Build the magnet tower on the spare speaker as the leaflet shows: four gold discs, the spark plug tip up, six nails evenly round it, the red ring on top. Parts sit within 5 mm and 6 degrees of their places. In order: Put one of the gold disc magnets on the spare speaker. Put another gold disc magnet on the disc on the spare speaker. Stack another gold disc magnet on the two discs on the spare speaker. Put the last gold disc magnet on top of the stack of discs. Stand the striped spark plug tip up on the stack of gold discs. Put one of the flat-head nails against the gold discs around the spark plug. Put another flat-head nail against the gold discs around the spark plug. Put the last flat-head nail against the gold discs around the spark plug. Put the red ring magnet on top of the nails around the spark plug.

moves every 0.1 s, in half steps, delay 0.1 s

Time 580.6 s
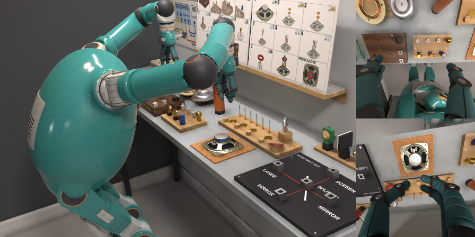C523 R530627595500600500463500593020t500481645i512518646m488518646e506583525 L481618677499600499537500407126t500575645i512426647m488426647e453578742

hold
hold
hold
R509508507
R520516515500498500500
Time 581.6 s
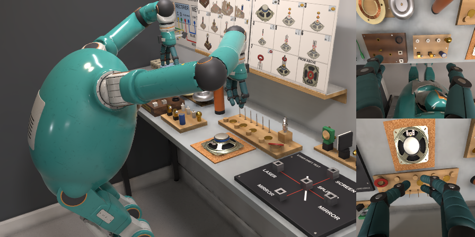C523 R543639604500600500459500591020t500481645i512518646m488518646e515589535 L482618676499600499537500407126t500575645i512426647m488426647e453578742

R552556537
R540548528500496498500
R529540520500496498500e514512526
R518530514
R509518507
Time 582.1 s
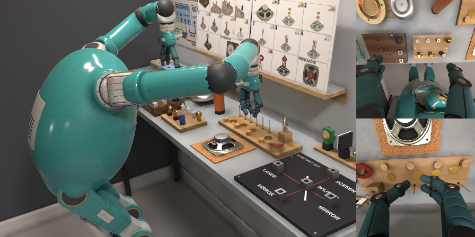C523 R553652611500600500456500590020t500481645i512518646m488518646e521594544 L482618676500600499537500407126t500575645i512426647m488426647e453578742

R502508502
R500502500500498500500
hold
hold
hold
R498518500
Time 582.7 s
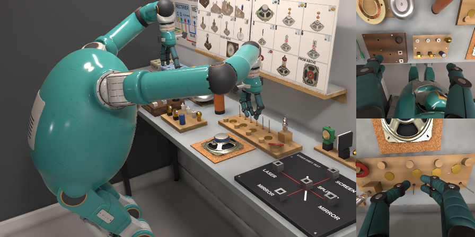C523 R554653611500600500455500589020t500481645i512518646m488518646e521595544 L482618676499600499537500407126t500575645i512426647m488426647e453578742

R498538502
R499550504
R498550502502500500500
R498540502
R498526500
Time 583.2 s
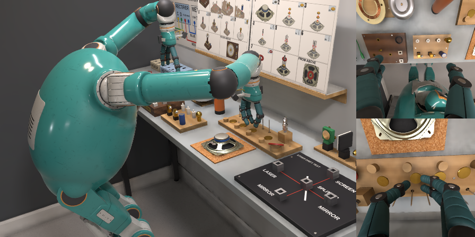C523 R553664612500600500455500589020t500481645i512518646m488518646e522600544 L482618676499600499537500407126t500575645i512426647m488426647e453578742

R500512500
hold
hold
Rt500504500i500496500m500496500
hold
Rt500504500i500495500m500495500
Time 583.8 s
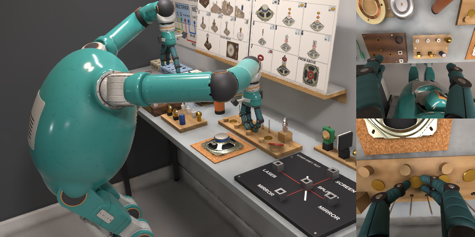C523 R553666612500600500455500589016t500483645i512516646m488516646e522601544 L482618676499600499537500407126t500575645i512426647m488426647e453578742

Rt500505500i500495500m500495500
Ri500495500m500495500
Rt500504500i500500499m500501500
Rt500501499i500498499m500498499
Rt500504498i500495498m500495498
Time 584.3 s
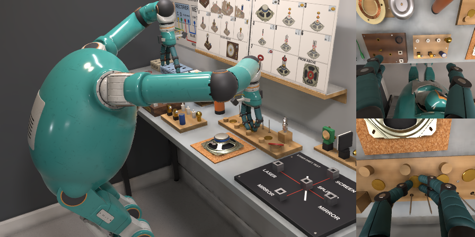C523 R553666612500600500455500589010t500486646i512514647m488514647e522601544 L482618676499600499537500407126t500575645i512426647m488426647e453578742

Rt500507496i500492497m500492497
R500500500t500508497
R498486498
R495470497
R482456486
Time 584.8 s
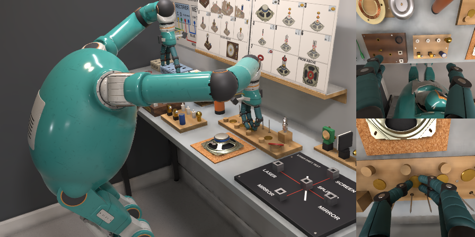C523 R553663611500600500455500589010t500486645i512513647m488513647e521599543 L482618676499600499537500407126t500575645i512426647m488426647e453578742

R464452475
R444458464e473470451
R431468453500500502500e466468444
R426476450e459474439
R428484452e457480444
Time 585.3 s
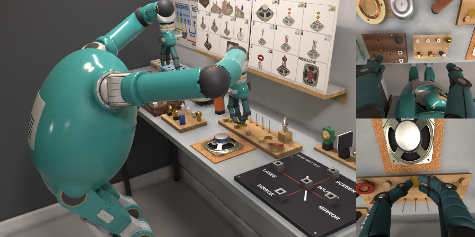C523 R537652601501600501455500589010t500486645i512513646m488513647e513592530 L482618676500600499537500407126t500575645i512426647m488426647e453578742

R439494456e461484453
R451498467e466484462
R467500479e479490479
R480500487
R491500493
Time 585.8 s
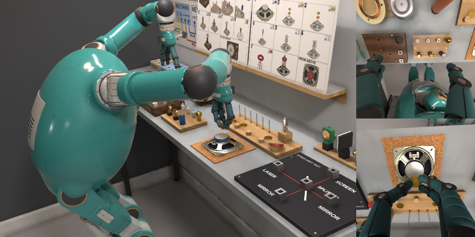C523 R525652593500600501455500589010t500486645i512513646m488513647e505588521 L482618676500600499537500407126t500575645i512426647m488426647e453578742

hold
hold
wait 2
R493510497
R489520495
R489522495
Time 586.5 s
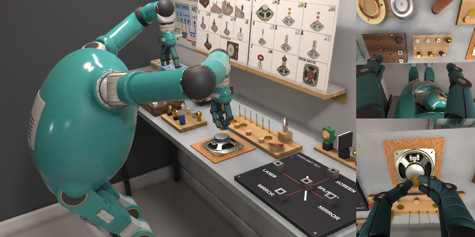C523 R524653592500600500455500589010t500486645i512513646m488513647e504589520 L482618676499600499537500407126t500575645i512426647m488426647e453578742

R492518497
R495516497
R498512498
R498506500
hold
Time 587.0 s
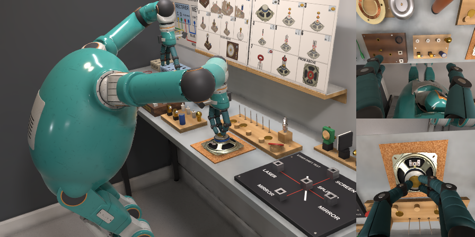C523 R522658591500600500455500589010t500486645i512513646m488513647e504590520 L482618676499600499537500407126t500575645i512426647m488426647e453578742

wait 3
Rt500507497i500494498m500494498
R500498500t500502499i500498499m500498499
R500494500t500497500i500503500m500503500
R502490500t500495500i500505500m500505500
R505480503t500494500i500506500m500506500
R508470511t500497500i500504500m500504500
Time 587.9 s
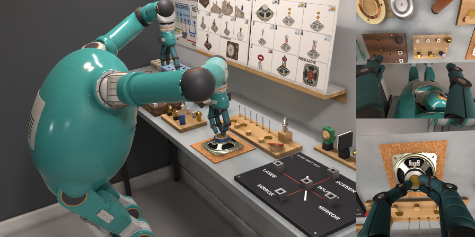C523 R522656592500600500455500589016t500482645i512516646m488516647e504589520 L482618676499600499537500407126t500575645i512426647m488426647e453578742

R523476535
R541492559
R553504575
R558510581e556518583
R558512582
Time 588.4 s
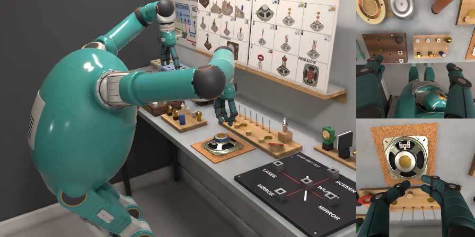C523 R532653605499600501455499589021t500480645i512519646m488519647e516593535 L482618676499600499537500407126t500575645i512426647m488426647e453578742

R556512581500500498500
R548514568
R538518553
R523518533
R510516515
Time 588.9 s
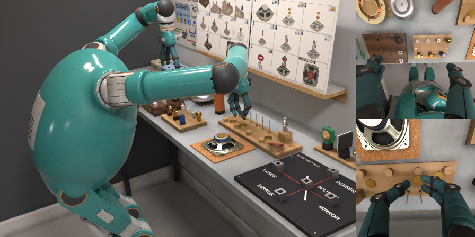C523 R545657624499600500455500589021t500480645i512519646m488519647e524598553 L482618676499600499537500407126t500575645i512426647m488426647e453578742

R505510503
hold
hold
hold
hold
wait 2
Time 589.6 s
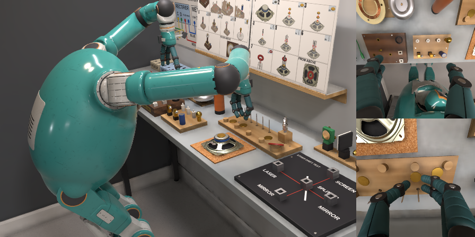C523 R546658625500600500455500589021t500480645i512519646m488519647e525599553 L482618676499600499537500407126t500575645i512426647m488426647e453578742

R500512500
R500524502
R500528502
R502526500
R500522500
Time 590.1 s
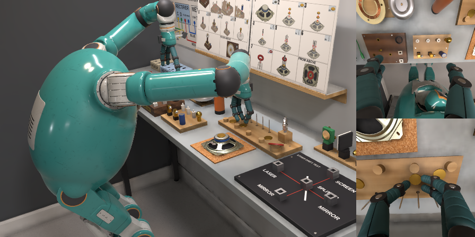C523 R546664625500600500455500589021t500480645i512519646m488519647e525601554 L482618676499600499537500407126t500575645i512426647m488426647e453578742

R500514500
R500506500
hold
hold
Rt500504500i500496500m500496500
Rt500505500m500495500
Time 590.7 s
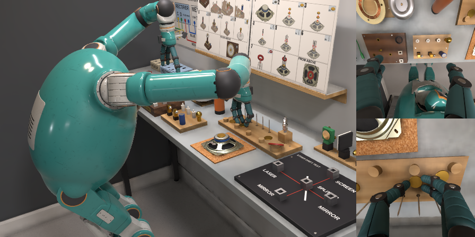C523 R546666625500600500455500589020t500481645i512518646m488518647e525602554 L482618676499600499537500407126t500575645i512426647m488426647e453578742

Ri500496500m500495500
Rt500505500i500495500m500495500
Rt500505500i500495500m500494500
Ri500499500m500499500
Rt500501499i500498499m500498499
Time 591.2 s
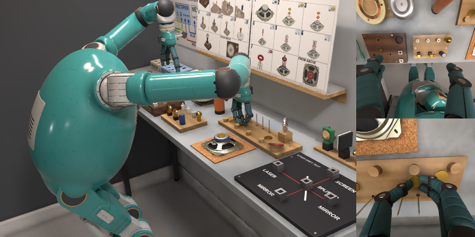C523 R546666625500600500455500589010t500487646i512515647m488514647e525602554 L482618676499600499537500407126t500575645i512426647m488426647e453578742

Rt500504498i500496498m500495498
Rt500507497i500493498m500492497
R500500500t500508497i500492498m500492497
R500486498
R497470494i500493497e497478494
R485456478
R470454460
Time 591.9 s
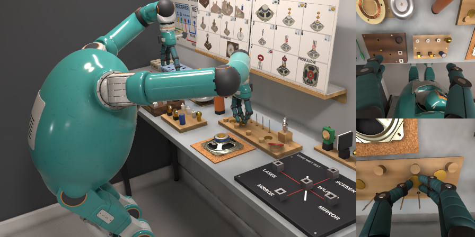C523 R545660623500600500455500589010t500486646i512514647m488514647e524598551 L482618676499600499537500407126t500575645i512426647m488426647e453579742

R459458443
R452466430
R446474423
R444482423
R445490425
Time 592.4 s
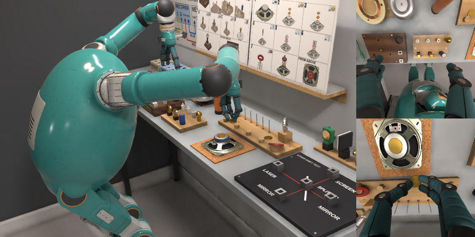C523 R531651604501600501455500589010t500486646i512514647m488513647e514592531 L482618676499600499537500407126t500575645i512426647m488426647e453579742

R449500429
R462514447
R475528465
R488528484
R497520494
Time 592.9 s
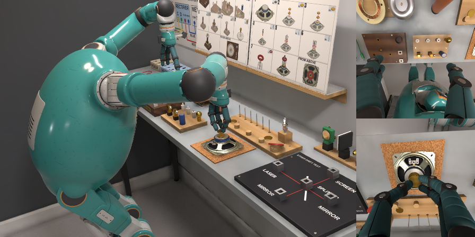C523 R522656591500600500455500589010t500486646i512514647m488513647e504590519 L482618676499600499537500407126t500575645i512426647m488426647e453579742

R500510500
R500504500
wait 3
R500498500t500508497i500494498m500493498
R500496500t500502498i500498498m500498498
R500494500t500496499i500503499m500503499
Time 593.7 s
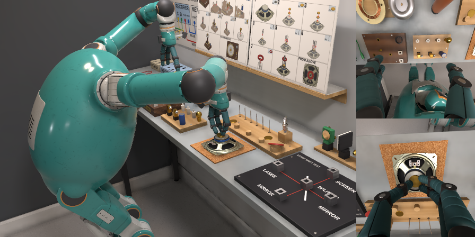C523 R522657591500600500455500589010t500486646i512514647m488513647e504590519 L482618676499600499537500407126t500575645i512426647m488426647e453578742

R502492500t500494500i500505500m500505500
R506480501m500506501
R514468502e501486506
R543478502m500501500
R573494504
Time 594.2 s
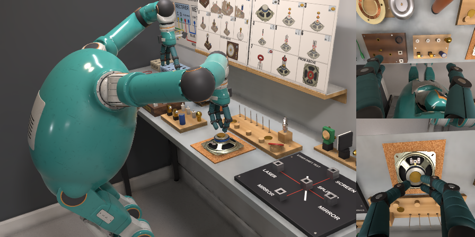C523 R525651592500600500455500589021t500480645i512518646m488519647e505588520 L482618676500600499537500407126t500575645i512426647m488426647e453578742

R594508505
R602512503
R602514503
R598514504e535514543
R585516504
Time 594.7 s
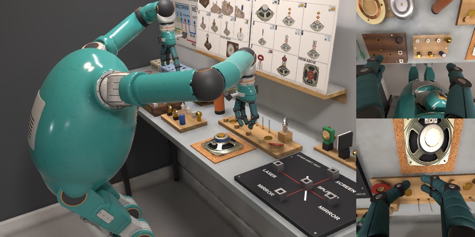C523 R551654593499600500455499589021t500480645i512518647m488518647e513594530 L482618676499600499537500407126t500575645i512426647m488426647e453578742

R567518502
R541518502
R520516501
R506510501
R502504500
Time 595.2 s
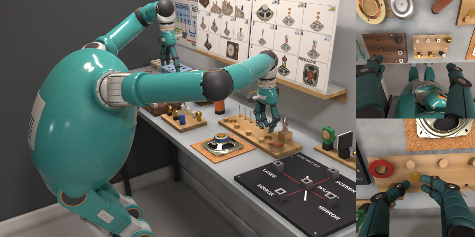C523 R564658593500600500455500589021t500480645i512518647m488518647e517597535 L482618676500600499537500407126t500575645i512426647m488426647e453578742

hold
hold
hold
R498512500
R500522500
R500528500
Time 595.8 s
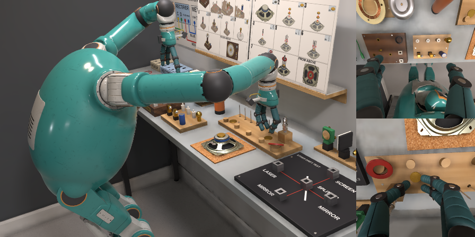C523 R564661593500600500455500589021t500480645i512518647m488518647e517598535 L482618676499600499537500407126t500575645i512426647m488426647e453578742

R500528500
R500522500
R500514500
hold
R500502500
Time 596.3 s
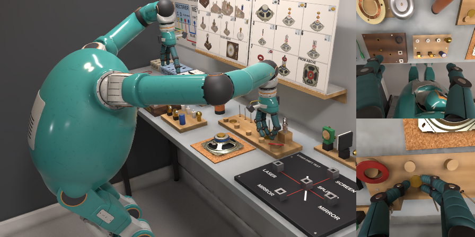C523 R564666593500600500455500589021t500480645i512518647m488518647e517600535 L482618676499600499537500407126t500575645i512426647m488426647e453578742

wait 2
Rt500505500i500495500m500495500
hold
Rt500505500i500495500m500495500
Rt500505500i500495500m500494500
R500502500t500505500i500499500m500494500
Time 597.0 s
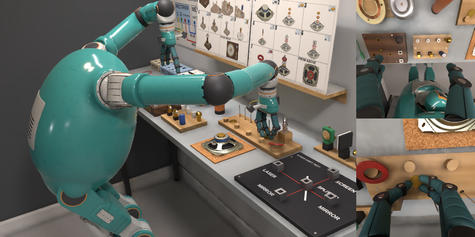C523 R564666593500600500455500589011t500486646i512515647m488514647e517600535 L482618676499600499537500407126t500575645i512426647m488426647e453578742

Rt500505500m500499499
Rt500502499i500497499m500497498
Rt500505497i500494498m500494497
Rt500508496i500491497m500491497
R498494500m500491497
R498478498
R484464500
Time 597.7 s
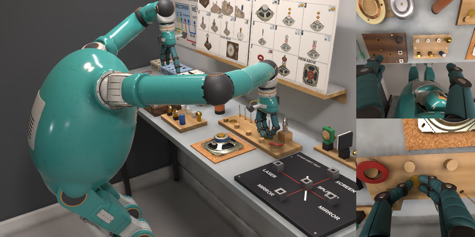C523 R564665593500600500455500589010t500486646i512514647m488513647e517599535 L482618676499600499537500407126t500575645i512426647m488426647e453578742

R460460500
R437464497
R419474496e472474462
R408480495e469472464
R406480495
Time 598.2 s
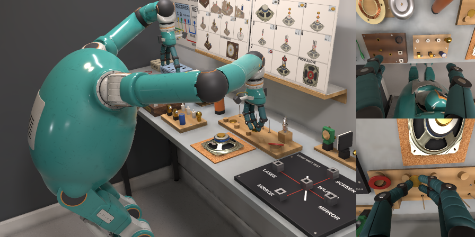C523 R548656592501600500455500589010t500486646i512514647m488513647e510592526 L482618676499600499537500407126t500575645i512426647m488426647e453578742

R408482495
R411480497
R425492497
R445512498
R467522499
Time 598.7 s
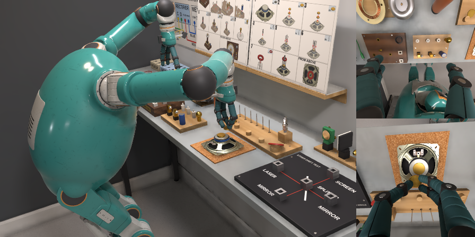C523 R525652591501600500455500589010t500486646i512514647m488513647e504589520 L482618676499600499537500407126t500575645i512426647m488426647e453578742

R488522500
R498514500
hold
R500502500
hold
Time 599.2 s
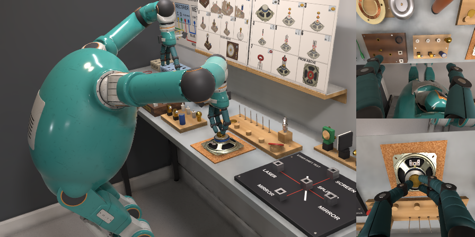C523 R522656591500600500455500589010t500486646i512514647m488513647e504590519 L482618676499600499537500407126t500575645i512426647m488426647e453578742

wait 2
R500498500t500508496i500493497m500493497
R500496500t500502498i500498498m500498498
R500494500t500496499i500503499m500503499
R500490500t500495500i500505500m500505500
R503480504t500494501m500506501
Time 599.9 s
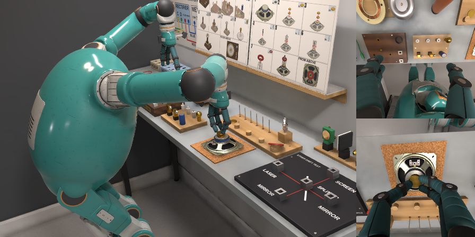C523 R522655591500600500455500589014t500484645i512516646m488515646e504589519 L482618676499600499537500407126t500575645i512426647m488426647e453578742

R503470510500502500500t500497501
R507476523500514500500m500502500
R511488535500528500500
R514498542500534500500
R517504548500536500500e535506543
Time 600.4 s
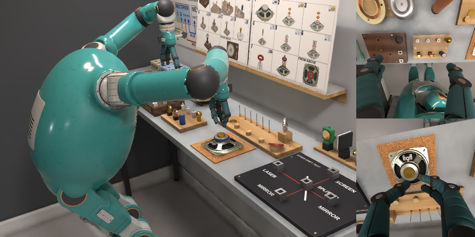C523 R525650599500600500472500596021t500480646i512518647m488519647e509590525 L482618676499600499537500407126t500575645i512426647m488426647e453578742

R517508550500536500500e535506549
R515508550500536500500e533510550
R515508550500536500500e531506548
R517508550500536500500e527508549
R517506550500536498500
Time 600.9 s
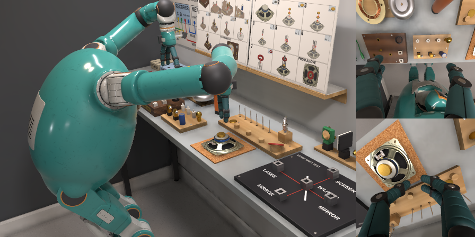C523 R529652612499600500506500600021t500480646i512518647m488519647e518592539 L482618676499600499537500407126t500575645i512426647m488426647e453578742

R515506550500536498500
R515508550500536500500
R517508550500536500500
R515508550500536500500
R515508550502536498500
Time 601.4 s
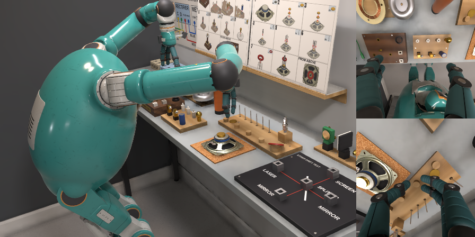C523 R534654626499600499540501592021t500480646i512518647m488519647e524595553 L482618676499600499537500407126t500575645i512426647m488426647e453578742

R517510548502536498500
R515514544500534500500
R511518531500522500500
R504516516502510498500
R501510504502504498500
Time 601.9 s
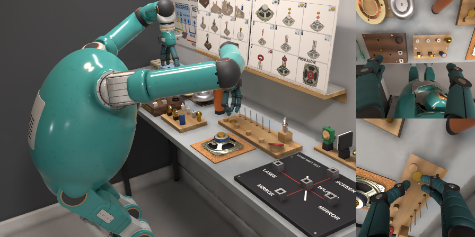C523 R537658636500600500561500579021t500480646i512518647m488519647e526598562 L482618676499600499537500407126t500575645i512426647m488426647e453578742

R500504500500502500500
hold
hold
hold
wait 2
R500510500
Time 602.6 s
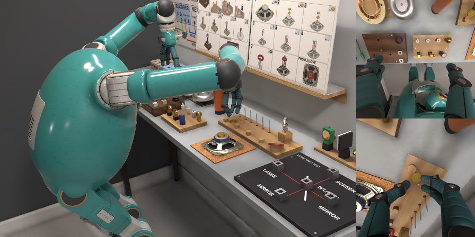C523 R537659636500600500562500578021t500480646i512518647m488519647e526598563 L482618676499600499537500407126t500575645i512426647m488426647e453578742

R502522500
R502528502e500504502
R502528502e500504502
R500520500e500508502
R500516500
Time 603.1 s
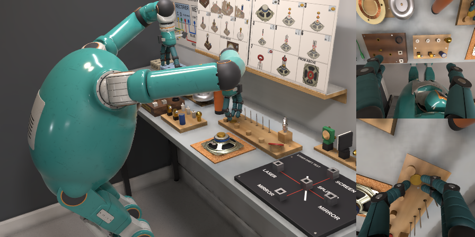C523 R538665636500600500562500578021t500480646i512518647m488519647e527600563 L482618676499600499537500407126t500575645i512426647m488426647e453578742

R500506500
hold
R500500500
hold
Rt500505500i500496500m500496500
Ri500495500m500495500
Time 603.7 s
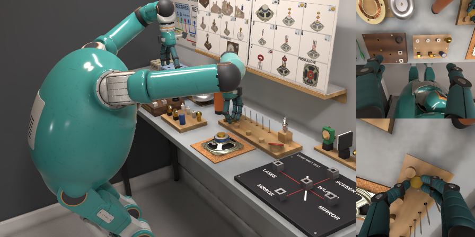C523 R538666637500600500562500578020t500481646i512518647m488518647e527601563 L482618676499600499537500407126t500575645i512426647m488426647e453578742

Rt500506500i500495500m500495500
Rt500506500i500495500m500495500
Rt500506500i500499500m500499500
Rt500506500
Rt500503499i500496499m500496499
R500500500t500505497i500493498m500493498
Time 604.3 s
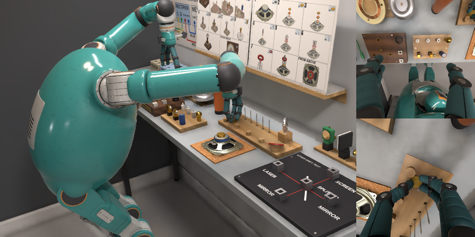C523 R538666636500600500562500578010t500488646i512516648m488516648e527600563 L482618676499600499537500407126t500575645i512426647m488426647e453578742

R500486498t500508496i500490497m500491497
R499468494500498500500t500509496m500491497
R496464484500488500500
R490470473500478500500
R486478460500470500500
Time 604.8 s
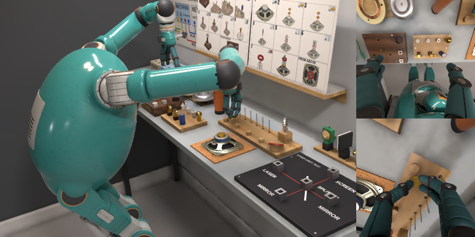C523 R536659633500600500555500584010t500487646i512514648m488515647e526597559 L482618676499600499537500407126t500575645i512426647m488426647e453578742

R485486454500466500500
R485490450500464502500
R483490452500464502500
R483488452500464500500
R483490450500464500500
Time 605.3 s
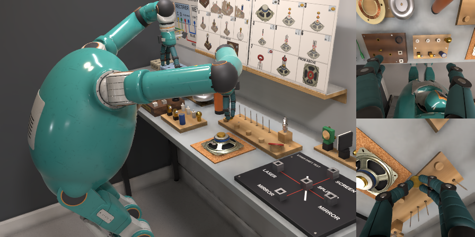C523 R532655620500600500524500597010t500487646i512514648m488515647e522595546 L482618676499600499537500407126t500575645i512426647m488426647e453578742

R483490450500464500500
R485490452498466502500
R485490452498466502500
R483490450500464500500
R483488450500464500500
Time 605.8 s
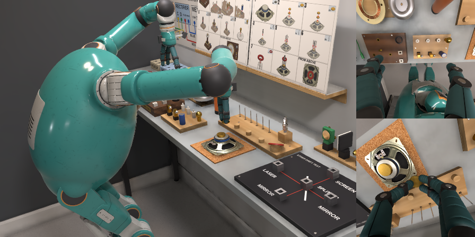C523 R527653606500600500490500599010t500487646i512514648m488515647e514592532 L482618676499600499537500407126t500575645i512426647m488426647e453578742

R483488452500464500500
R485492452500464500500
R485496454498466502500
R487506464498472502500
R490518473500480500500
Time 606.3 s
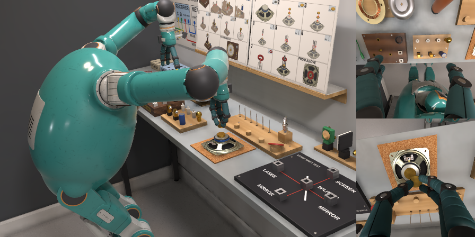C523 R523651594500600500459500591010t500487646i512514648m488515647e505589521 L482618676499600499537500407126t500575645i512426647m488426647e453578742

R496522484500490500500
R499520494
R500512500
R500504500
hold
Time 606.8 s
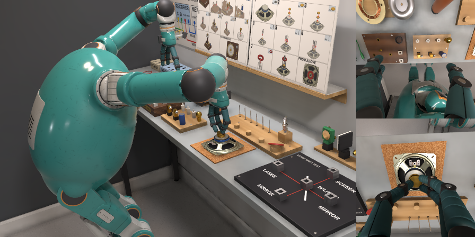C523 R522655591500600500455500589010t500487646i512514648m488515647e504590520 L482618676499600499537500407126t500575645i512426647m488426647e453578742

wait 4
R500498500t500508496i500493497m500493497
R500496500t500503498i500497498m500497498
R500494500t500497499i500501499m500501499
R502490500t500495500i500503500m500503500
R506478501t500495500i500503500m500503500
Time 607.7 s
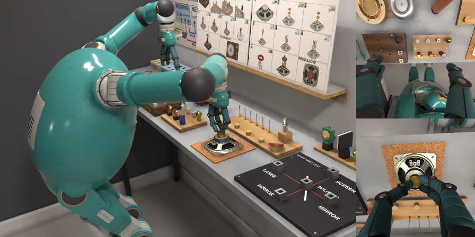C523 R522655591500600500455500589011t500486645i512514647m488515646e504589519 L482618676499600499537500407126t500575645i512426647m488426647e453578742

R516466500
R544468496t500499500
R574476491e507494509
R593482489
R601484487
